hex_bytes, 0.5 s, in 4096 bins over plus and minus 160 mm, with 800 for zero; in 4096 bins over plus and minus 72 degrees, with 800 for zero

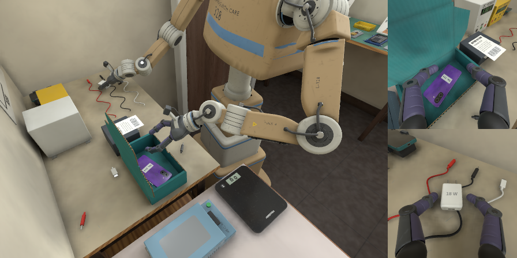R -481 657 987, -74 59 33, 41 0 91, 58, tips 0 -37 146, 0 37 147. L -143 536 476, -85 53 1, 1 0 100, 57, tips 0 37 146, 0 -37 147. Base. Camera 674, 0 71 70, 100 0 0

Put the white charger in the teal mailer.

800800800800800800ABC80087280380078C8008008008008008008008AC800800800800800800800800800
